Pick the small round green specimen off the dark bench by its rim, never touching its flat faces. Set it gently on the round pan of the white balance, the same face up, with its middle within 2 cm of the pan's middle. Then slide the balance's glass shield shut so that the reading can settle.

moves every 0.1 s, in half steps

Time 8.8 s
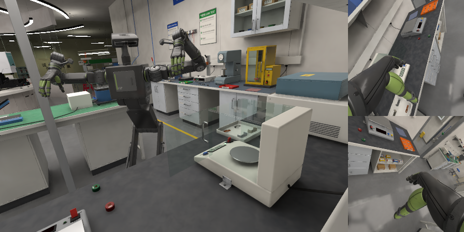C518 R318534512500600499483499402096t515488623i521606624m504606625r487607622l472604602e277519589 L500520505500600501517499598096t515512623i521394624m504394625r487393622l472396602e543514578

L500498500
R499502502 L499502502
R499512502e500512500 L499510502e500512500
R499524502e500526500 L499522502e501528498
R500534500e500536500 L500536500e500536500
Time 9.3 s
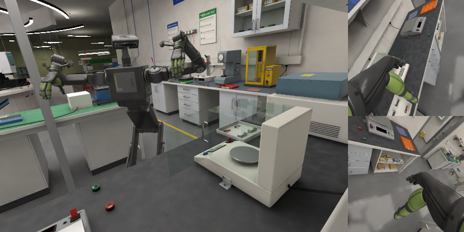C518 R318538512500600499483499402096t515488623i521606624m504606625r487607622l472604602e277522589 L500523505500600501517499598096t515512623i521394624m504394625r487393622l472396602e543516578

R500542500e499540502 L500544500e499536508
R500548500e500544504 L499550502e500540509
R499542502e499540502 L499542502e500538504
R498530499e500532500 L500528500e500530500
R498528499e500530500 L498528499e500530500
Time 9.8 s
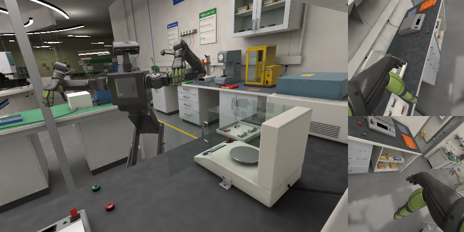C518 R318549512500600499483499402096t515488623i521606624m504606625r487607622l472604602e277533590 L500534505500600501517499598096t515512623i521394624m504394625r487393622l472396602e543526580

R500532500e500534500 L498532499e500534500
R500536500e500538500 L500536500e500538500
R500536500e500538500 L500536500e501540498
R500534500e500536500 L500534500e501538498
R500534500e500534500 L500532500e500534500
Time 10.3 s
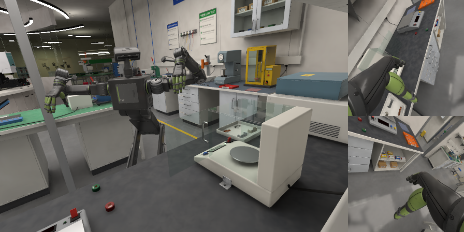C518 R318560512500600499483499402096t515488623i521606624m504606625r487607622l472604602e277543589 L500545505500600501517499598096t515512623i521394624m504394625r487393622l472396602e543536580

R498534499e500534500 L500532500e500534500
R498532499e500534500 L498532499e500534500
R498536499e500536500 L498536499e500536500
R500536500e500536500 L500536500e499536502
R500538500e500540500 L500536500e500540500
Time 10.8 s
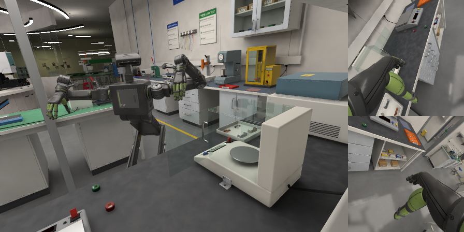C518 R318570512500600499483499402096t515488623i521606624m504606625r487607622l472604602e277552590 L500555505500600501517499598096t515512623i521394624m504394625r487393622l472396602e543546580

R500538500e500542500 L500538500e501542498
R498536499e500538500 L498536499e501540498
R498528499e500534496 L498526499e500538489
R498516499e501526494 L498514499e499530487
R501504498e500512496 L499504497
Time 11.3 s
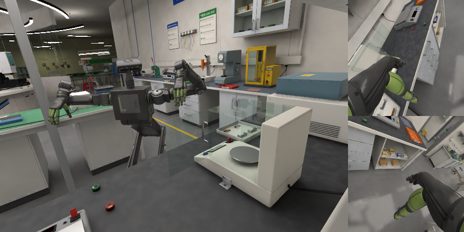C518 R318577512500600499483499402096t515488623i521606624m504606625r487607622l472604602e277562589 L500562505500600501517499598096t515512623i521394624m504394625r487393622l472396602e543556578

hold
hold
R498502499
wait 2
Li498500500m500512501r500507501l500501500
Li496500500m500543488r500533498l502518507
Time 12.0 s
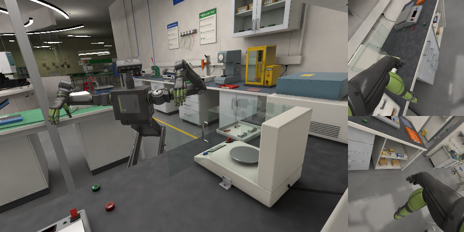C518 R318577512500600499483499402096t515488623i521606624m504606625r487607622l472604602e277562589 L500562505500600501517499598096t515512623i521394624m504396626r487394622l472396602e543556578

Li495500500m501559464r502562474l505549500
Lm502545454r502556453l507563475
Li498500500m502521465r503532451l505545452
Ll503518461
Lm501502493r500501490l501500479
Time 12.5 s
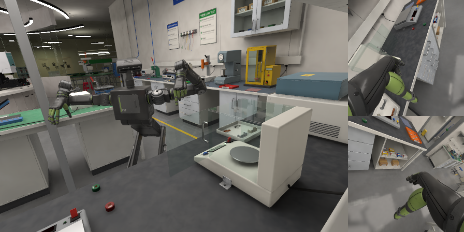C518 R318577512500600499483499402096t515488623i521606624m504606625r487607622l472604602e277562589 L500562505500600501517499598071t515512623i516395624m506456579r490460572l478462566e543556578

Lm500500495l501500496
L493504495498502499500t500490501i500510501r500499496l500499496
L485510485497504497500t500488501i500511501
L468522469494508493500t500486501i500513501l500499498
L450536450492512488500t500488500i500511500
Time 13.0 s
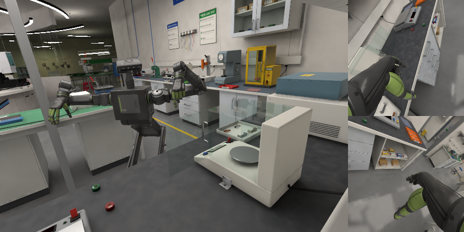C518 R318577513500600499483499402096t515488623i521606624m504606625r487607622l472604602e277562589 L496565502503600498521501598054t515501624i516406625m506456574r490460566l478461559e543557574

L438544436491516485500t500492501i500510501m500500499
L434546432489518484500t500496500i500503500m500501500e476576370
L432544431489518486500t500491500i500508500m500500499e463566386
L431540433487518485500t501481498i501518498m500500497r500500497l500500497
L430540435487518484500t500499500i500502500m500499500r501500500l501500500
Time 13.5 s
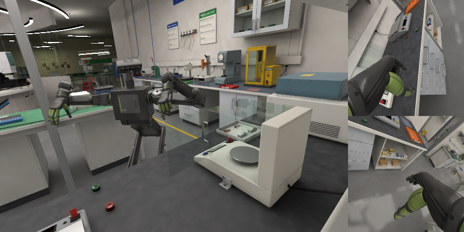C518 R318577512500600499483499402096t515488623i521606624m504606625r487607622l472604602e277562589 L481576485514598488535506593037t515489625i516418626m506457574r490460566l479461559e535574542

L428538434487520484500t500506500i499493500m500500501r500500501
L429536432487520484500l500500502
L432534431487518484500l500500501
L432530431487518485500
L432528431487518485500
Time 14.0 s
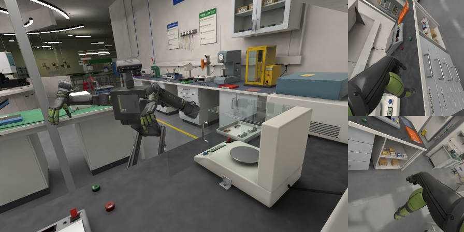C518 R318577512500600499483499402096t515488623i521606624m504606625r487607622l472604602e277562589 L461587464526593473554509584041t515492625i515415625m506456574r490460566l479461560e520584523

L432526431487518485500
L431522428487520485500
L431518428487520485500
L431514428487518485500
L431512428487518485500
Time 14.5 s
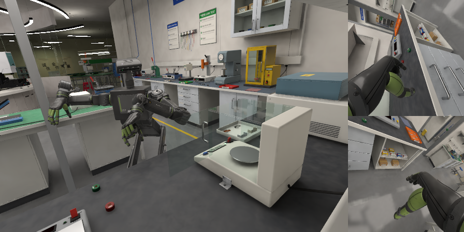C518 R318577512500600499483499402096t515488623i521606624m504606625r487607622l472604602e277562589 L442593443533585458569509571041t515492624i515415625m506456574r490460566l479461560e502587510

L431510428489518486500
L433510427489518486500
L433508427487518485500
L436512426487518485500
L442520427487518485500
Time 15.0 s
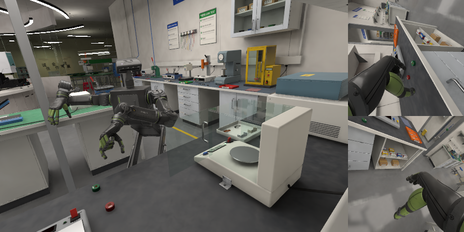C518 R318577512500600499483499402096t515488623i521606624m504606625r487607622l472604602e277562589 L422596422536574444582504558041t515492624i515415625m506456574r490460566l479461560e482585502

L452530429488518488500
L462540431490518489500
L477542442489514491500
L493532462492510494500
L502522479497506497500
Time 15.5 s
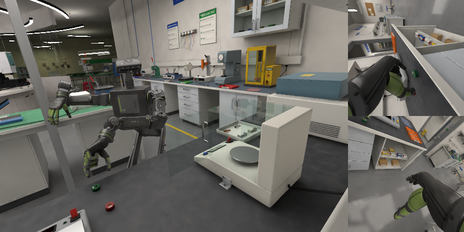C518 R318577512500600499483499402096t515488623i521606624m504606625r487607622l472604602e277562589 L412605406535565433589500546041t515492624i515415625m506456574r490460566l479461560e469585500

hold
L505500498499500502500
L504498500
hold
hold
L504498502
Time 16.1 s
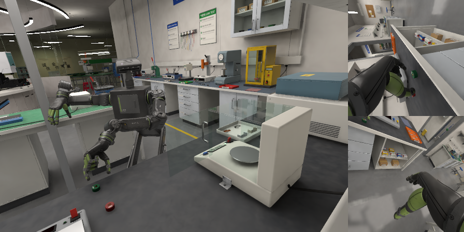C518 R318577512500600499483499402096t515488623i521606624m504606625r487607622l472604602e277562589 L412607404534564432589500545041t515492624i515415625m506456574r490460566l479461560e468586500

L506496502
hold
hold
hold
L501504494493504497500t500494500i500505500
L498510484485506494500
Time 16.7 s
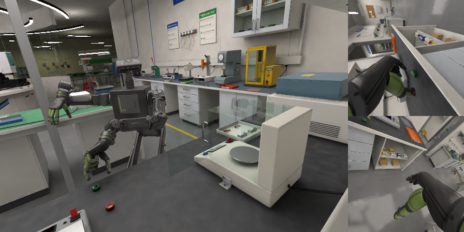C518 R318577512500600499483499402096t515488623i521606624m504606625r487607622l472604602e277562589 L412607404534563430590500544040t515491625i515415625m506456574r490460566l479461560e469586500

L497524472480508491500i500505500
L495534467478510490500t500496500i500505500
L499534478485508494500t500501500i500502500
L500524489t500495500i501506500m500500499r500500498l500500499
L502512496498500499500t500492500i500510500m500500501r500500499l501500500
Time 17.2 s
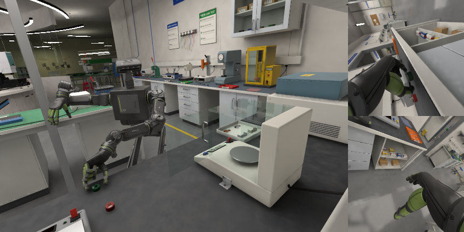C518 R318577512500600499483499402096t515488623i521606624m504606625r487607622l472604602e277562589 L411614397533550420592500538031t515485625i515422625m506456574r490460566l479461560e466590501

Lt500489500i500512500
Lt500489500i500512500m500500501r500500501l500500501
Lt500490500i500505500
Lt500501500
Lt500496498i501507498m500500499r500500499l500500499
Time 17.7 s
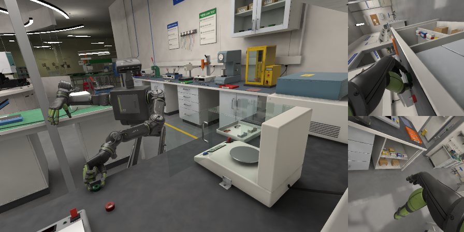C518 R318577512500600499483499402096t515488623i521606624m504606625r487607622l472604602e277562589 L411615397533550420592500538015t515474625i515433626m506456575r490460566l478461560e465590501

Lt501491497i502513496m500500497r500500497l501500497
L502486501t501485496i502515495
L506470502m500500497r500500497l501499497
L518450508499498502500t501485496m500500497r500500497l501499497
L535442515499496502500m500500497e541480496
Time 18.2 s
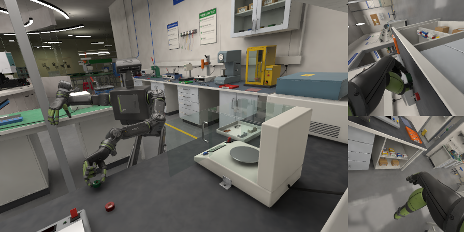C518 R318577512500600499483499402096t515488623i521606624m504606625r487607622l472604602e277562589 L413609397534550420592500539014t515475624i515436625m506456571r490460562l479460556e467588501

L563452525500492500500m500500497r500500497l500500498e565488502
L589468532500488500500e580500511
L600480537500486500500m500500497r500499497l500500498
L598478536500486500500
L598480536500484500500m500500497r500499497l500499498
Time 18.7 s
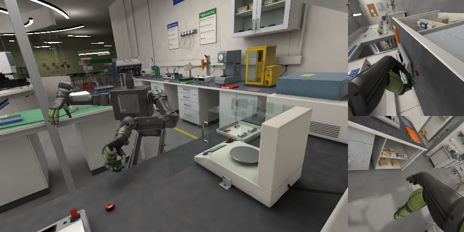C518 R318577512500600499483499402096t515488623i521606624m504606625r487607622l472604602e277562589 L432601405541550423588500547014t515475624i515435625m506456567r490459559l479460553e489588505

L598480536500484500500
L600482537502486501500m500500497r500499498
L600480537502486501500
L600480537500486500500
L598480536500486500500m500499499r499498499l500499499
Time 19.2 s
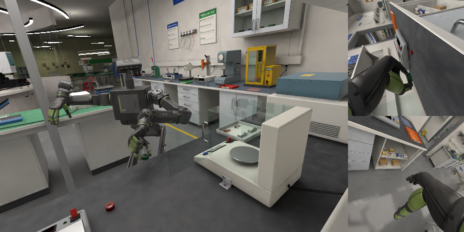C518 R318577512500600499483499402096t515488623i521606624m504606625r487607622l472604602e277562589 L462595416551550430580500559014t515475624i515435625m507456563r490458556l478459552e508587514

L598478536500486500500
L598480536500486500500e561478546
L598480536500484500500
L598478536500484500500
L597480538502484501500
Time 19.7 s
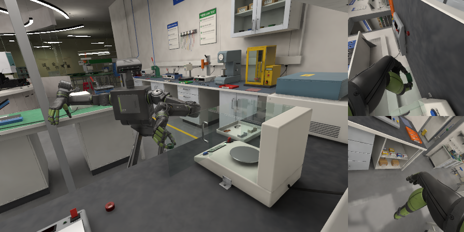C518 R318577512500600499483499402096t515488623i521606624m504606625r487607622l472604602e277562589 L489590426561550438572500570014t515475624i515435625m507455562r489457556l478458551e524582528

L598480536500484500500
L598482536500484500500
L598482536500484500500
L599484532500484500500
L600484526500482500500
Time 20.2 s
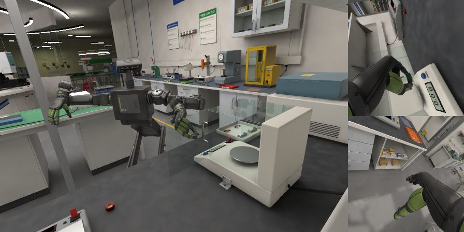C518 R318577512500600499483499402096t515488623i521606624m504606625r487607622l472604602e277562589 L516585436569550447560500580014t515475624i515435625m507455562r489457556l478458551e535575543

L600486511500482500500
L597490498502484501500
L576494490500488500500
L549496487500492500500
L521498492
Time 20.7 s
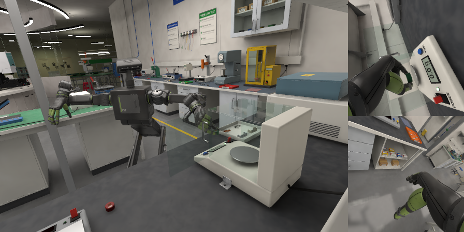C518 R318577512500600499483499402096t515488623i521606624m504606625r487607622l472604602e277562589 L539583436575550457550500587014t515474624i515435625m507455562r489457556l478458551e537573547

hold
L497498501
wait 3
L497498501
L496498500
hold
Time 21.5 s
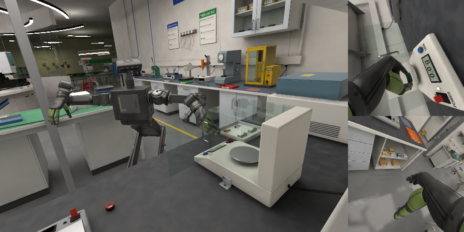C518 R318577512500600499483499402096t515488623i521606624m504606625r487607622l472604602e277562589 L539583436575550457549500587014t515474624i515435625m507455562r489457556l478458551e537573547

hold
hold
L507498488
L519502471
L532506451
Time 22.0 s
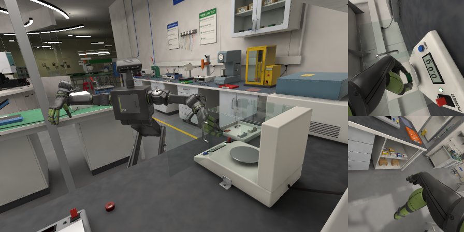C518 R318577512500600499483499402096t515488623i521606624m504606625r487607622l472604602e277562589 L542584432575550457549500587014t515474624i515435625m507455562r489457556l478458551e536574544

L541508435e471512450
L545510426e463506440
L547508427
L546510430
L540512439498502499500
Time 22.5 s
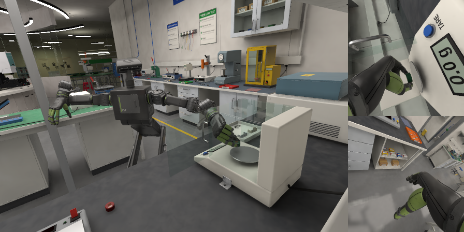C518 R318577512500600499483499402096t515488623i521606624m504606625r487607622l472604602e277562589 L554587414575551458549500587014t515474624i515435625m507455562r489457556l478458551e525576527

L529514454
L519514471
L511510485
L504504495
L502500501
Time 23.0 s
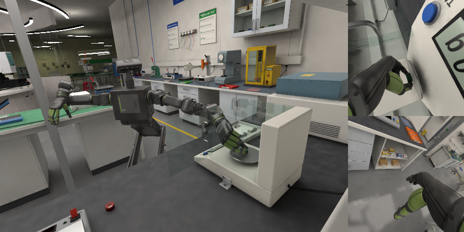C518 R318577512500600499483499402096t515488623i521606624m504606625r487607622l472604602e277562589 L560591406575550457550501587014t515474624i515435625m507455562r489457556l478458551e516574518

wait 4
L499496502
hold
L501494503
hold
hold
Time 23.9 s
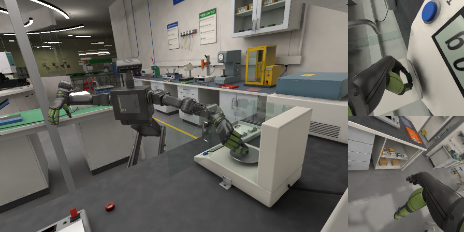C518 R318577512500600499483499402096t515488623i521606624m504606625r487607622l472604602e277562589 L560591406575550457550501587014t515474624i515435625m507455562r489457556l478458551e516574518

L498496504
hold
L499498502
L499502502
hold
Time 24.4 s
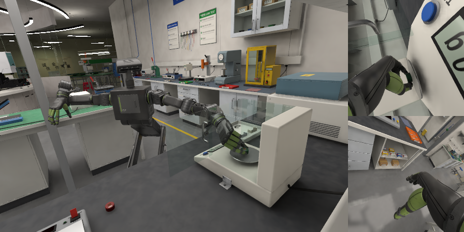C518 R318577512500600499483499402096t515488623i521606624m504606625r487607622l472604602e277562589 L560591406575550457550501587014t515474624i515435625m507455562r489457556l478458551e516575518

L499500502
L499502502
L499502502
L499502502
hold
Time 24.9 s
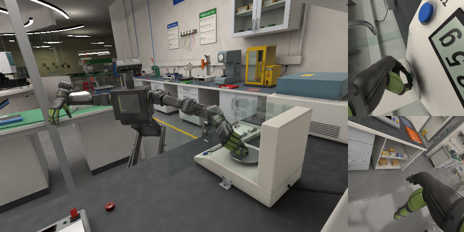C518 R318577512500600499483499402096t515488623i521606624m504606625r487607622l472604602e277562589 L560592406575550457550501587014t515474624i515435625m507455562r489457556l478458551e516575518

L499496502
hold
hold
hold
Lt503486497i502513497
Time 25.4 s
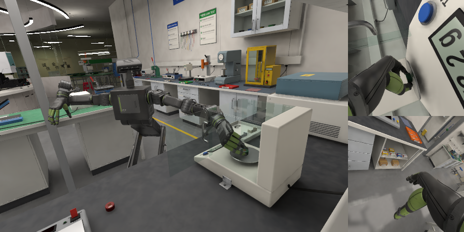C518 R318577512500600499483499402096t515488623i521606624m504606625r487607622l472604602e277562589 L560592406575550457550501587014t515474624i515435625m507455562r489457556l478458551e516575518

hold
Lt503488497i502511497
Lt501495499i501505499
Lt499501500i500500499
Lt499503500i500497500
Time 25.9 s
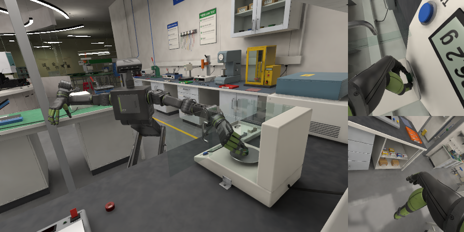C518 R318577512500600499483499402096t515488623i521606624m504606625r487607622l472604602e277562589 L560592406575550457550501587015t515475624i515434625m507455562r489457556l478458551e516575518

Lt500505500i500496500
Lt500506500i500492500m500501504r500502504l501502502
Lt501504500m500501506r500501503l500501503
Lt500501500r500502507l501502506
L498496504t500502500i500496500m500500506r500500504l500501504
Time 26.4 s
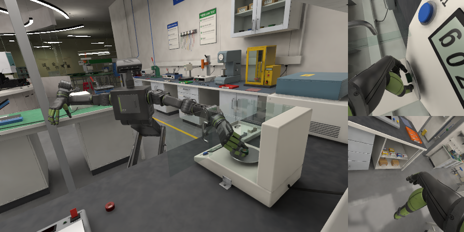C518 R318577512500600499483499402096t515488623i521606624m504606625r487607622l472604602e277562589 L560592406575550457550501587025t515481624i515426625m507456567r490458559l478459553e516575518

L492492508t500503500m500500506r500500504
L483486514r500500502l500500502
L470478533m500500503r500500502
L462472558r500500502l501500502
L458472576
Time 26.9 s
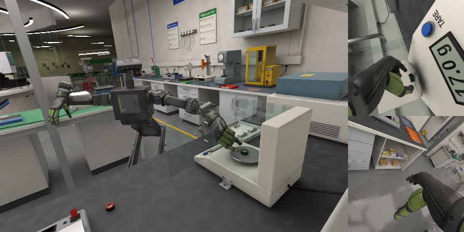C518 R318577512500600499483499402096t515488623i521606624m504606625r487607622l472604602e277562589 L555589411575550457550501587029t515484624i515423625m507456574r490459564l478460558e524577527

L456474586498502499500r500501501l501500501
L449474582497510497500
L440474577497518497500t500496500i500503500r500501501
L431474564496524494500t500494500i500506500
L425472548492528492500t500494500m500500499
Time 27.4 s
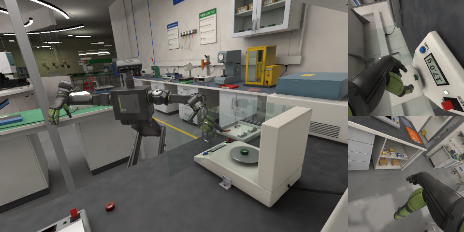C518 R318577512500600499483499402096t515488623i521606624m504606625r487607622l472604602e277562589 L538582433571545446560501580025t515481624i515426625m507456574r490460566l479460559e538573548

L421470520492530492500t500494500i500504500m499500500
L420466493492532492500i500504500
L427468468493530491500t500497500i500504500m500500501
L439470449493526491500t500497500i500504500
L471478442496518494500t500496500i500504500
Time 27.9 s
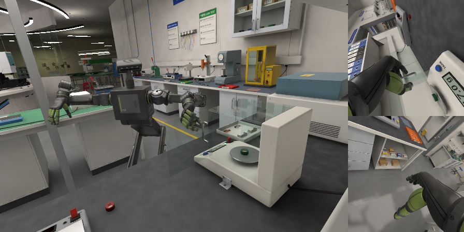C518 R318577512500600499483499402096t515488623i521606624m504606625r487607622l472604602e277562589 L518574429557535426579500561016t515475624i515432625m506457574r490460566l479460559e536573545

L502486444499510497500t500495499i500505499m500500499
L518494458498504499500t500499500i500502500m500499500
L517496470t500497499i500504499m500500499
L512498483t500500501i500500501m500500501
Lt500497501i500503501
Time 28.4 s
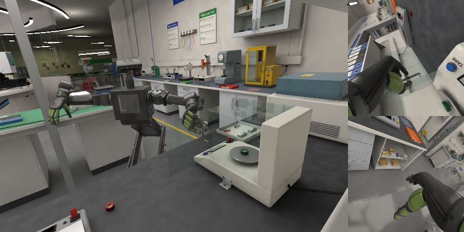C518 R318577512500600499483499402096t515488623i521606624m504606625r487607622l472604602e277562589 L521572417554534423582500557009t515471624i516437625m506456573r490460566l479460559e532576536

L502496501
Lt500495500i500506500
Lt500494500i501507500
L499498502t500494500i501507500
Lt500495500i501507500
